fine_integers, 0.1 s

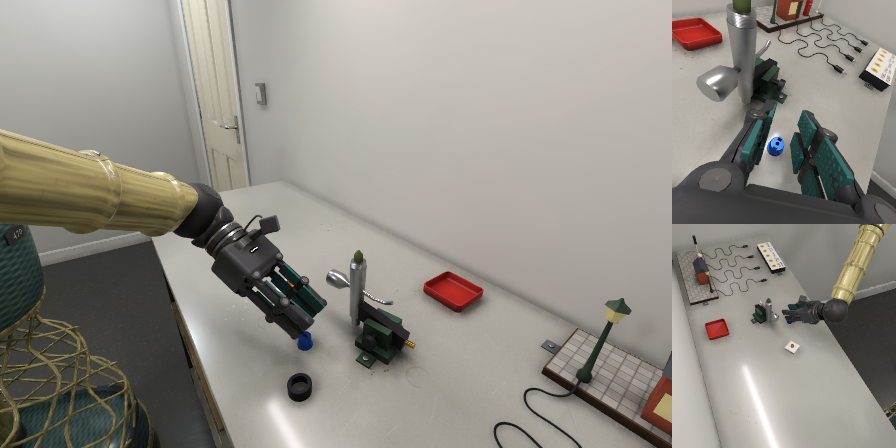R 726 -406 912, 59 -55 -59, -68 -73 0, 30. Camera 655 -761 1225, 30 86 -42, 95 -32 1
72637,-40626,91227,23570,-9331,12072,2966

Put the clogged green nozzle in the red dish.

72912,-40553,95175,23641,-9242,12101,2990
